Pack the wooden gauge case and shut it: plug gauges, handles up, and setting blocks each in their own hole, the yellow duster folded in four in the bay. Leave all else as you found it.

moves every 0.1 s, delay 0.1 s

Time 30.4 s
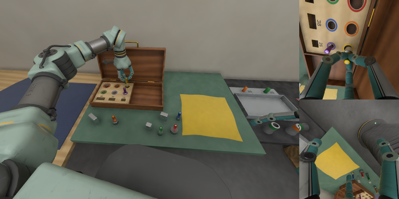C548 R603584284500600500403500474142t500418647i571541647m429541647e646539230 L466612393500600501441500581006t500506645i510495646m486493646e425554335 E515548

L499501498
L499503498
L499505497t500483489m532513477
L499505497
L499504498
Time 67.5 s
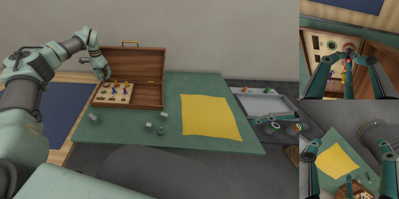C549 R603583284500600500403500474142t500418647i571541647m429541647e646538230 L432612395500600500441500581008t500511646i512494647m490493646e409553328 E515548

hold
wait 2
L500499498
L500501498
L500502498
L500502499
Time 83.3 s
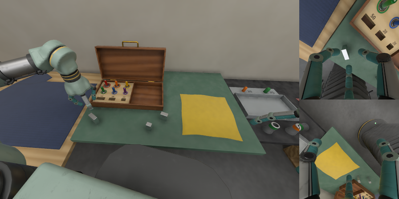C548 R603583284500600500403500474142t500418647i571541647m429541647e647539230 L430606337500600501544500590053t500535647i530483647m470482647e374551296 E515548

L499523475499517500500
L499522486500509500500
L500514495
hold
hold
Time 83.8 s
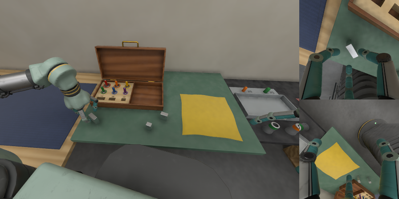C548 R603583284500600500403500474142t500418647i571541647m429541647e647539230 L430615328500600500561500579053t500535647i530483647m470482647e371553290 E515548

L500499499
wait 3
L501508500500501500500
L502517501500502500500
L502523501
L501521500
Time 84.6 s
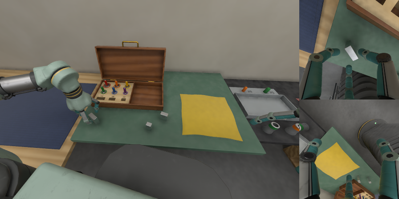C548 R603583284500600500403500474142t500418647i571541647m429541647e647539230 L430619329500600500562500579053t500535647i530483647m470482647e371554291 E515548

L500514500
hold
L500500499
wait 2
L500499499t500495500i496503500m505503500
L500500499
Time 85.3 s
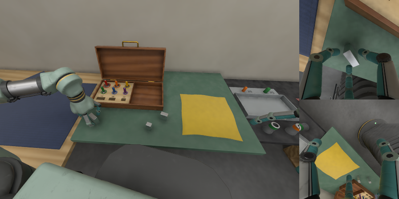C548 R603583284500600500403500474142t500418647i571541647m429541647e647539230 L431624329500600500562500578053t500535647i530483647m470482647e372556292 E515548

Lt500495500i496503500m505503500
Lt500495500i495502500m505503500
Lt500495500i495502500m505503500
Lt500495500i495502500m505503500
Lt500495500i496503500m505503500
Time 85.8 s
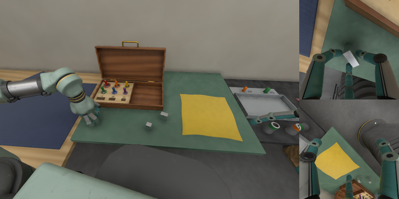C548 R603583284500600500403500474142t500418647i571541647m429541647e647539230 L431625329500600500562500578038t500527647i524486647m477486647e372556292 E515548

Lt500495500i496503500m505503500
Lt500500499i496503500m505503500
Lt500501500i495503500m505503500
Li495503500m501501500
Li495503500
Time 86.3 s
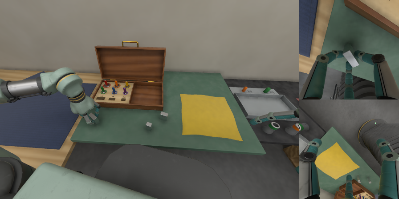C548 R603583284500600500403500474142t500418647i571541647m429541647e647539230 L431625329500600500562500578027t500524647i518490647m484490647e372556292 E515548

Li495503499m499500499
Li494504499
Li494504499
hold
Li494505499
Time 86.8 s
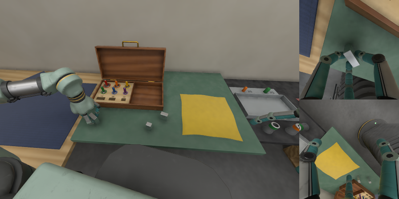C548 R603583284500600500403500474142t500418647i571541647m429541647e647539230 L431625329500600500562500578024t500525647i513491648m484490646e372556292 E515548

Li494505499
Li494505499
Lt500492497i492507495m506504497
Lt500483493i482513486m517510490
Lt500476488i474518477m525515483
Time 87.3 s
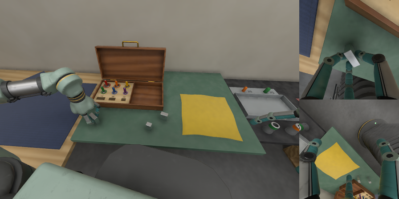C548 R603583284500600500403500474142t500418647i571541647m429541647e647539230 L431625329500600500562500578020t500525647i508493648m484491646e372556292 E515548

Lt500475487i476519478
Lt500474487i480518482m519513486
hold
Li481519482
Lt500475488
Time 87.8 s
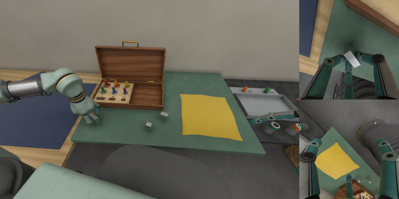C548 R603583284500600500403500474142t500418647i571541647m429541647e647539230 L431625329500600500562500578011t500523646i503493645m492493642e372556292 E515548

L500497499
L500488499
L500477499
L500461501t500475487i482520482
L500450504500498500500
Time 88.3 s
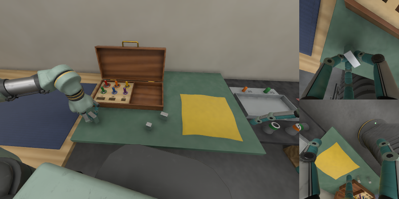C548 R603583284500600500403500474142t500418647i571541647m429541647e647539230 L431620329500600500562500578011t500523647i503493645m492493643e372555291 E515548

L500449518500491500500
L501458532500483500500
L501474547500476500500i483521483e518488528
L501487555500473500500e521493532
L500498557500471500500e524496533
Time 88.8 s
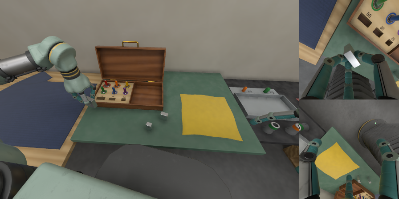C548 R603583284500600500403500474142t500418647i571541647m429541647e647539230 L431604342500600499544500590011t500523647i503493645m493493642e375550297 E515548

L500506554500472500500
L500517542501477501500
L500526530501484501500
L500528515501491501500t499474486i484522483
L500524506501496500500
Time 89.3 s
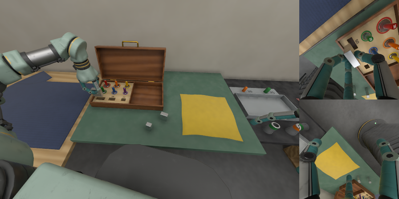C548 R603583284500600500403500474142t500418647i571541647m429541647e647539230 L431610362500600499510501600011t500523647i504493645m493493642e384551308 E515548

L500513501
L500504499
hold
hold
L499499499501500500500t499474486i485523484
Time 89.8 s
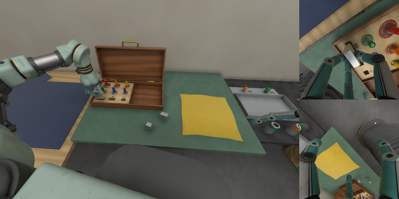C548 R603583284500600500403500474142t500418647i571541647m429541647e647539230 L431616363500600499508501600011t500523647i504493645m493493642e385554310 E515548

L498500500502501500500
L497502501503502501500
L498502501
L499502500
L500502499
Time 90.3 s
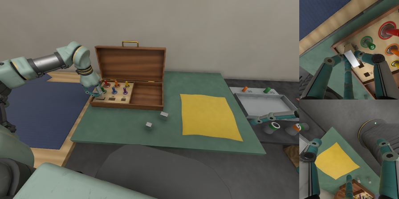C548 R603583284500600500403500474142t500418647i571541647m429541647e647539230 L430617364499600502509498600011t500523647i504494646m494493642e384555309 E515548

L500503498
L500504498
L500505498
L499508499t499474485i486523484
L500498500500500500500
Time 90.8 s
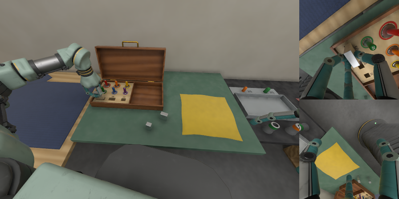C548 R603583284500600500403500474142t500418647i571541647m429541647e646539231 L430618364499600503509497600011t500523646i504494646m494493642e384555309 E515548

hold
L499498500
hold
hold
hold
